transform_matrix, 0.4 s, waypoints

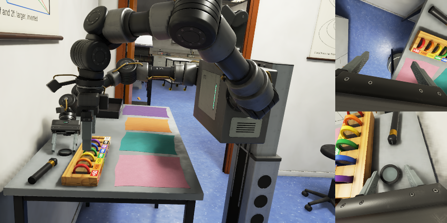R 690 -48 21, -2 71 -71, 100 2 0, 67. L 560 327 213, 0 0 -100, 0 -100 0, 110. Base. Camera 499 1008 464, -19 -95 -25, -98 18 9
right matrix: -0.018 1.000 -0.016 0.690 0.706 0.024 0.708 -0.048 0.708 0.002 -0.706 0.021; gripper: 0.067
left matrix: 1.000 0.000 0.000 0.560 0.000 -1.000 0.000 0.327 0.000 0.000 -1.000 0.213; gripper: 0.110
base: 0.000 0.000 0.000

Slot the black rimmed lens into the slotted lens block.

right matrix: -0.017 1.000 -0.016 0.690 0.706 0.023 0.708 -0.047 0.708 0.001 -0.706 0.017; gripper: 0.062
left matrix: 1.000 0.000 0.000 0.560 0.000 -1.000 0.000 0.327 0.000 0.000 -1.000 0.212
